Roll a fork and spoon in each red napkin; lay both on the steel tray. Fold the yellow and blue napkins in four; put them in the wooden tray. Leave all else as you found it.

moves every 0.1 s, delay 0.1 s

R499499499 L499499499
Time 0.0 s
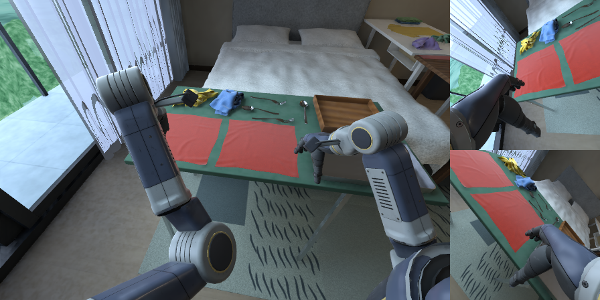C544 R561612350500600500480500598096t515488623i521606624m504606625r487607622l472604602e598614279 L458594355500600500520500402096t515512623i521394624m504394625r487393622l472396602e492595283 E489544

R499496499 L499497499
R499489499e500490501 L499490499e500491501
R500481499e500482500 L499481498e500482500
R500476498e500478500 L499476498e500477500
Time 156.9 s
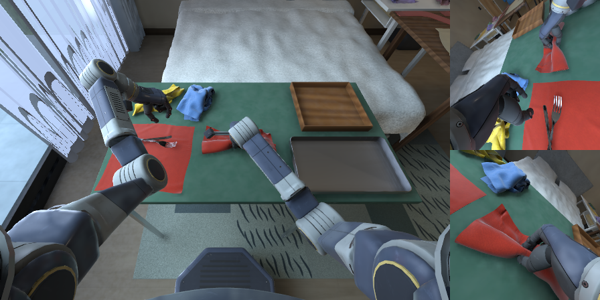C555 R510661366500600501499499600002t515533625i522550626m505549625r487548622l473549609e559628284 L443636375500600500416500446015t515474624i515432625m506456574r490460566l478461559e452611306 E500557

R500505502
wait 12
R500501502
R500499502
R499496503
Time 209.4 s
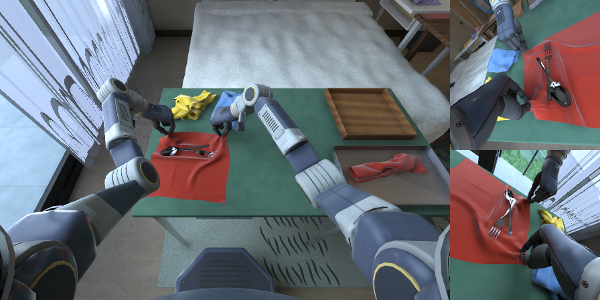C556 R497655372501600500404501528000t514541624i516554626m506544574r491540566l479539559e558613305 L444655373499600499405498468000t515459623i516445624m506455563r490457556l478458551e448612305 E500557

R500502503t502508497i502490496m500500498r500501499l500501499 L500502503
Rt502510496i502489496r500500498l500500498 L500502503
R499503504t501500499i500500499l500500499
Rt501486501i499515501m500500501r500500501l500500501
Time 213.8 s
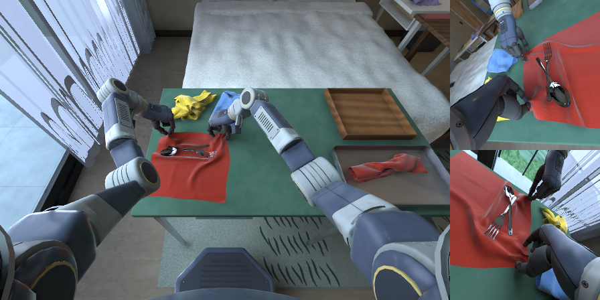C555 R495661374500600500404500528024t515519625i515573626m506544574r491540566l479539559e555612307 L444655373499600499405498468000t515459623i516445624m506455563r490457556l478458551e448612305 E500557

Ri500502499
Rt499501499
Ri499502500
Ri499500500
R500506503t500505500i500497500
Rt501512499i501490499m500500497r500500498l500500498
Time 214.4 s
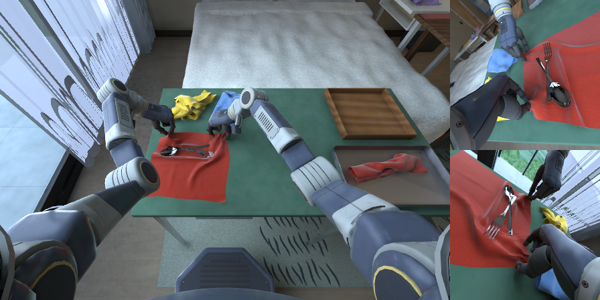C555 R495661374500600500404500528024t515519624i515574625m506544574r491540566l479539559e555612307 L444655373499600499405498468000t515459623i516445624m506455563r490457556l478458551e448612305 E500557

Rt502518497i502483497r500500497l501500497
Rt501513498i501488498m500500497
Rt500505499i500495499m500500497r499500497l501501497
Rt499499501i499501501m500500497r499500497
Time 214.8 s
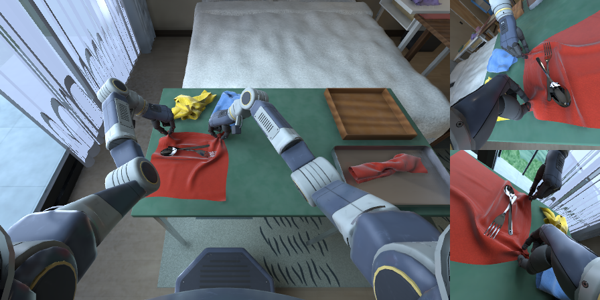C556 R495661374500600500404500528001t516535622i517560623m506544571r491540563l479539557e555612306 L444655373499600499405498468000t515459623i516445624m506455563r490457556l478458551e448612305 E500557

Rt500502500i500498500m500500497l500500498
R499505504t500510497i501490497m500500497r500501497l500500498
R499506504t501515495i502485495m500500497l500500498
Rt501513495i502487495m500500497r500501497l500501498
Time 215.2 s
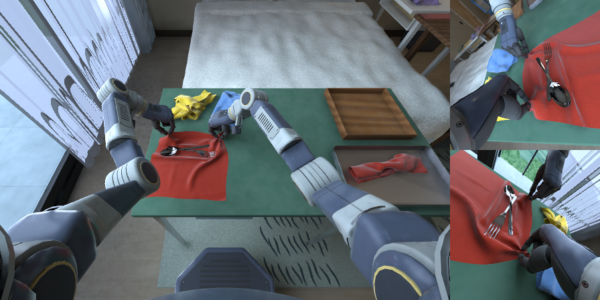C556 R495661374500600500404500528000t516540621i517555622m506544567r490541559l479540554e555612306 L444655373499600499405498468000t515459623i516445624m506455563r490457556l478458551e448612305 E500557

R500505504t501512496i502489496l500501498
R500506504i502488496m500501498r500501498
Rt501513496l500501499
Rt501514495i502487495r500501499
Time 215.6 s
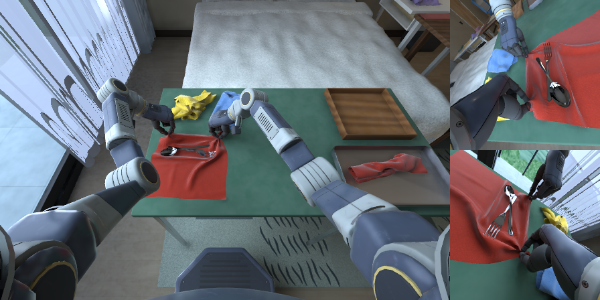C555 R495661374500600500404500528000t516540621i517555623m506544564r490542557l478541552e555612307 L444655373499600499405498468000t515459623i516445624m506455563r490457556l478458551e448612305 E500557

Ri502486495r500501499
Rt502515494
Ri503485494
R499506504t502516494
hold
Ri502485494
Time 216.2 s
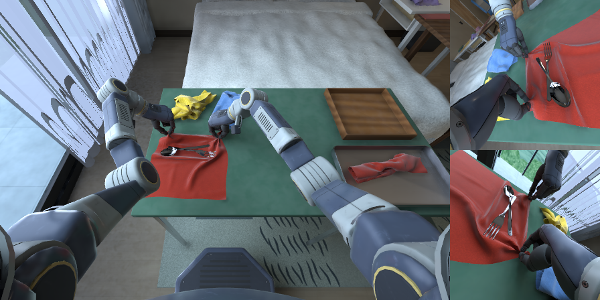C555 R494661374500600500404500528000t516541622i518555623m506545563r490543556l478542551e555612307 L444655373499600499405498468000t515459623i516445624m506455563r490457556l478458551e448612305 E500557

R499506503i501484493
Rt501517493
R499506504
hold
R499506504
R499506504
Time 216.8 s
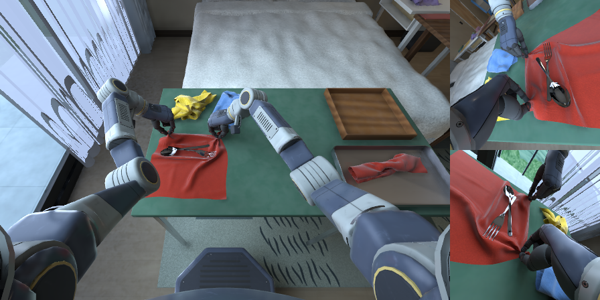C555 R494661374500600500404500528000t515540622i516555623m506545563r490543556l478542551e554612307 L444655373499600499405498468000t515459623i516445624m506455563r490457556l478458551e448612305 E500557

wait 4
R500503503
R500502501
R501499500
R502496499
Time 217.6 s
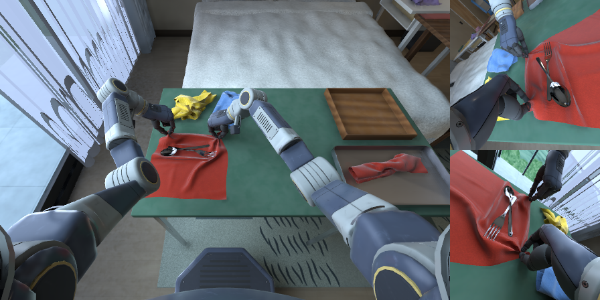C556 R494660373500600500404500528000t515541622i516555624m506545563r490543556l478542551e555613306 L444655373499600499405498468000t515459623i516445624m506455563r490457556l478458551e448612305 E500557

R502495499
R502496499
R501496500
R501496500
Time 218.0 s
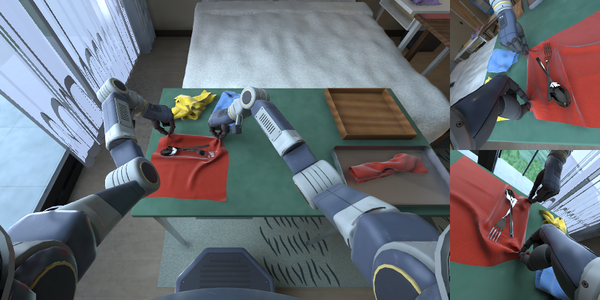C556 R495657372500600500404500528000t515541622i516555624m506545563r490543556l478542551e557614305 L444655373499600499405498468000t515459623i516445624m506455563r490457556l478458551e448612305 E500557

R501497500
R501499500
hold
R500502503
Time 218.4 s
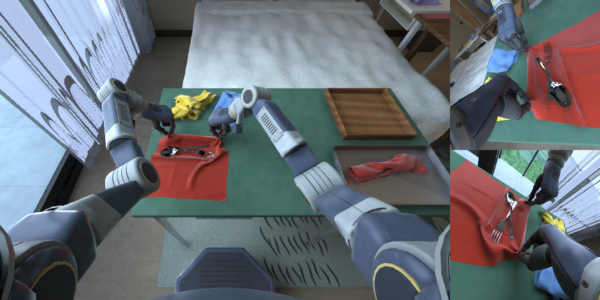C556 R495655370500600500404500528000t515541622i516555624m506545563r490543556l478542551e558614304 L444655373499600499405498468000t515459623i516445624m506455563r490457556l478458551e448612305 E500557

hold
hold
hold
R501501502501500500500 L499501502501500500500
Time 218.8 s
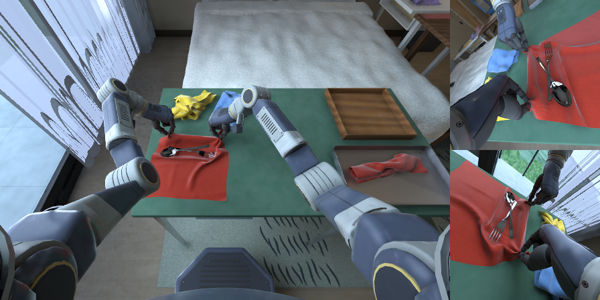C556 R495655370500600500404500528000t515541622i516555624m506545563r490543556l478542551e558614304 L444655373499600499405498468000t515459623i516445624m506455563r490457556l478458551e448612305 E500557

R501500500502500500500 L499499501502500500500
R501498498503499501500 L499498499503500499500
R501497497504499501500 L499496497504500499500
R501497496504500500500 L499495495505500499500
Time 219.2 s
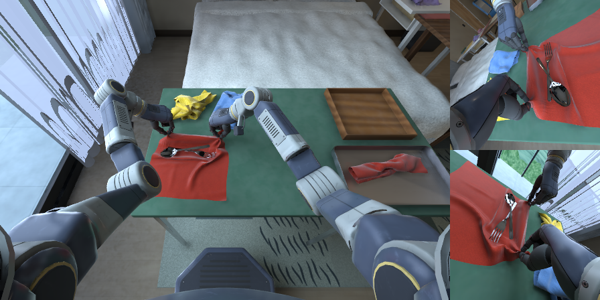C556 R496653369499600505404498528000t515541622i516555624m506545563r490543556l478542551e559617301 L444653372499600504405501468000t515459623i516445624m506455563r490457556l478458551e449615302 E500557

R502496495505500499500 L499494494506500499500
R501496493506499500500i503483493 L499495493507500500500
R501497492506500500500 L498496492507499500500
R501498492507500500500 L499497491507500500500
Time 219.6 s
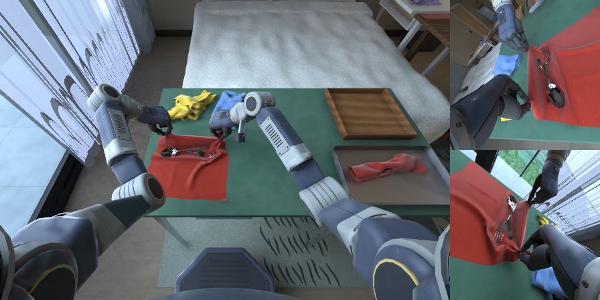C556 R496651365499599513404496528000t515541622i516555624m506545563r490543556l478542551e561621296 L444650368500599514405504468000t515459623i516445624m506455563r490457556l478458551e451620296 E500557

R500499491507500500500t503517493 L499498490507500500500
R501500491507500500500 L499498490507500500500
R501500491508499500500 L499499490507500499500
R501501490508499500500 L499500490507500499500
